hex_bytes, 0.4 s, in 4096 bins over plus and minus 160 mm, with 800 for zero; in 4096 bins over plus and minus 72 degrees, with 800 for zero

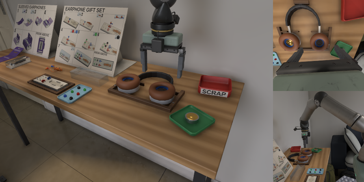R 67 264 546, -1 100 0, 88 1 -47, 110. Camera 374, -3 53 85, 100 6 0

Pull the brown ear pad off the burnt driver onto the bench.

8677F786A7F7801867000
